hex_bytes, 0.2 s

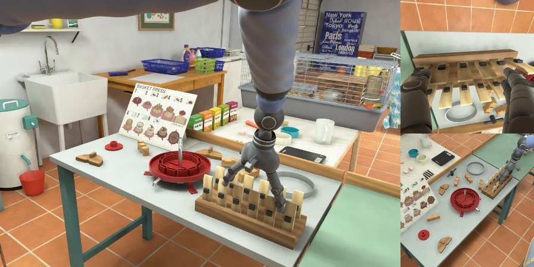R 179 485 829, -3 98 21, -78 -15 60, 152, tips 0 -93 176, 15 90 178, -15 91 178. Base. Camera 1415, 1 34 94, 100 -4 0

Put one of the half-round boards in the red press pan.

72E8378697AF7C0876000800800800800800800800800800800800800
